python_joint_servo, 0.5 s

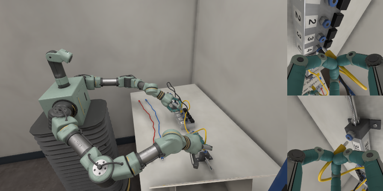R joints 69 53 -59 75 -117 52 49, 728 -378 117, 77 27 -58, -52 78 -34, 2, tips 0 -11 133, 4 2 128, -8 7 133. L joints 79 11 -78 78 -160 67 98, 722 -67 121, 74 -34 -57, 60 73 34, 3, tips 0 11 133, 4 -3 128, -9 -7 134. Torso joints 287. Base. Camera 419 -860 718, 7 87 -49, 99 -13 -9
right.servo_j([1.199, 0.928, -1.032, 1.311, -2.048, 0.903, 0.861])
right.gripper.move(0.002)
right.move_thumb(0.000, -0.011, 0.133)
right.move_index(0.004, 0.002, 0.128)
right.move_middle(-0.008, 0.007, 0.133)
left.servo_j([1.385, 0.185, -1.362, 1.358, -2.798, 1.165, 1.702])
left.gripper.move(0.003)
left.move_thumb(0.000, 0.011, 0.133)
left.move_index(0.004, -0.003, 0.128)
left.move_middle(-0.009, -0.007, 0.134)
torso.move(0.287)
base.move(0.000, 0.000, 0.000)

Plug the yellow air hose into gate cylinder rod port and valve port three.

right.servo_j([1.198, 0.902, -1.031, 1.269, -2.041, 0.890, 0.841])
right.gripper.move(0.000)
right.move_thumb(0.000, -0.004, 0.128)
right.move_index(0.001, 0.001, 0.127)
right.move_middle(0.000, 0.000, 0.126)
left.servo_j([1.371, 0.155, -1.352, 1.282, -2.792, 1.118, 1.688])
left.gripper.move(0.000)
left.move_thumb(0.000, 0.005, 0.128)
left.move_index(0.001, -0.001, 0.127)
left.move_middle(0.000, 0.000, 0.126)
